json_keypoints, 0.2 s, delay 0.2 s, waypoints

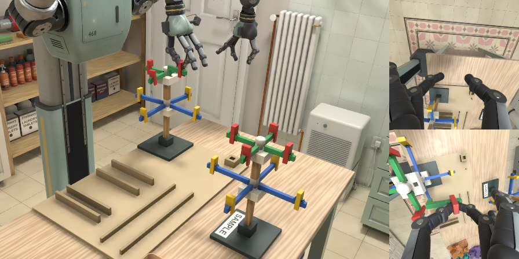R 477 -2 375, 21 -2 -98, 97 -13 21, 4, tips 0 -9 142, 23 78 145, 0 12 146, -23 77 145. L 479 404 295, -1 0 -100, 100 0 -1, 40, tips 0 30 145, 23 -103 129, 0 -28 147, -23 -99 132. Base. Camera 1214 -1026 795, -49 74 -46, 82 57 6
{"right": {"points": [451.7, -0.1, 492.0, 465.0, -0.9, 372.1, 488.1, -4.0, 377.1], "thumb": [0.0, -9.1, 141.7], "index": [23.0, 77.8, 144.8], "middle": [0.0, 12.3, 145.7], "ring": [-23.0, 77.5, 145.2]}, "left": {"points": [479.5, 404.2, 415.2, 508.7, 404.0, 295.0, 448.7, 403.8, 295.4], "thumb": [0.0, 30.1, 145.2], "index": [23.0, -103.0, 128.7], "middle": [0.0, -27.6, 146.5], "ring": [-23.0, -99.2, 132.2]}, "base": [0.0, 0.0, 0.000]}

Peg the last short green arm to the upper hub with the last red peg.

{"right": {"points": [424.1, 50.9, 480.0, 441.7, 50.8, 360.9, 461.2, 51.4, 365.4], "thumb": [0.0, 26.8, 113.8], "index": [23.0, 77.4, 144.9], "middle": [0.0, -43.7, 91.0], "ring": [-23.0, 79.3, 144.2]}, "left": {"points": [478.9, 404.7, 415.5, 508.2, 404.2, 295.3, 448.0, 403.7, 295.7], "thumb": [0.0, 30.1, 145.3], "index": [23.0, -103.3, 129.2], "middle": [0.0, -27.5, 147.0], "ring": [-23.0, -103.8, 127.7]}, "base": [0.3, -0.3, 0.000]}
